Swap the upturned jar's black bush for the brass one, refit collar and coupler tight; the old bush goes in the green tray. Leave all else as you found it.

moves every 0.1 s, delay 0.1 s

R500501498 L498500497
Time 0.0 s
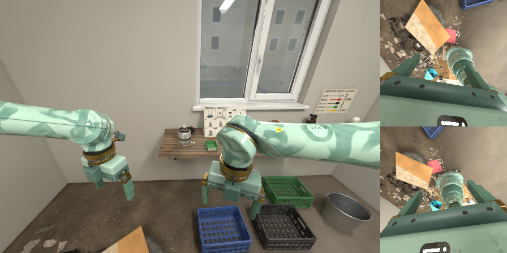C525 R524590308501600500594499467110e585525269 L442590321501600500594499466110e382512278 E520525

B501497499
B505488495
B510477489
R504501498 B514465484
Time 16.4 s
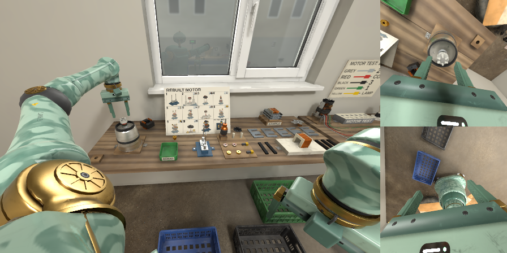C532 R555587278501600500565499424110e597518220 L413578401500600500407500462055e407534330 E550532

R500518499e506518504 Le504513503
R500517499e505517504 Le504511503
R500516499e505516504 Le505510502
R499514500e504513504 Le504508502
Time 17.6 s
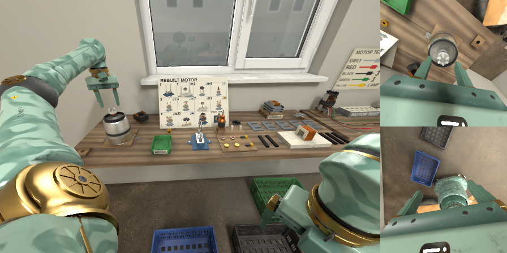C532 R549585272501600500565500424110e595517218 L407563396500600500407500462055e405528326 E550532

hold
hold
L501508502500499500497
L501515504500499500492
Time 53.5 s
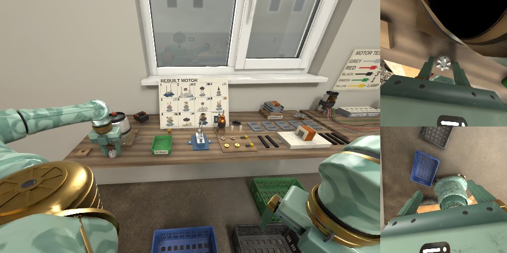C532 R549586273501600500565499424110e595517219 L410610367500600499598500517046e385539301 E550532

L499451504e501487499
L500447507e504484505
L500446512500500500497e506484509
L499447517500500500497e510484516
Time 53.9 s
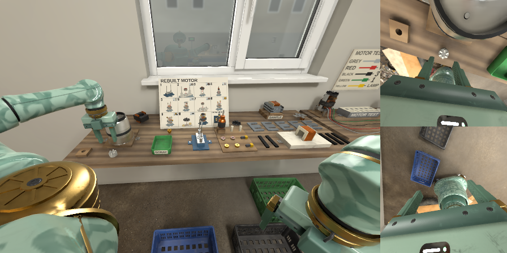C532 R549586273501600500565499424110e595517219 L410591368500600500598500517046e385535301 E550532

L498451525e515486524
L498456533e521491532
L498465541
L498477546
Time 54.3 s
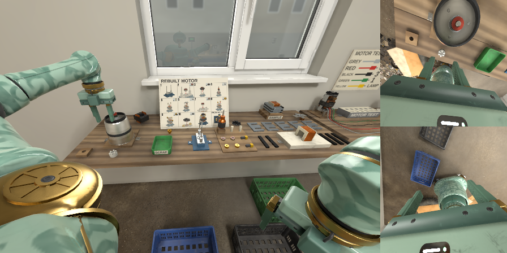C532 R550586273501600500565499424110e595518219 L409570378500600499599500517043e391529310 E550532

L498490544
L498503533
L498509521
L499506510
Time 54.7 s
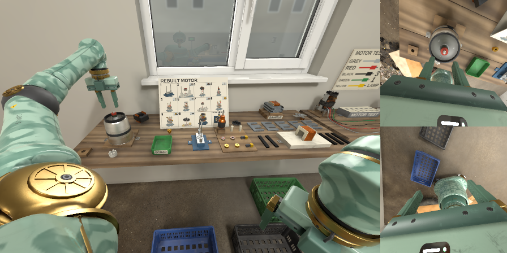C532 R549586273501600500565499424110e595517219 L408564395500600499599500517043e405534327 E550532

hold
L499499500500500500500
hold
L500500500
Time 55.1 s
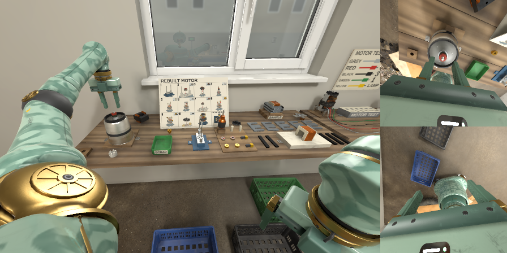C532 R549586273501600500565500424110e595517219 L408566398500600500599500517043e408537331 E550532

hold
L500503499500500500497
L500511499
L499517499
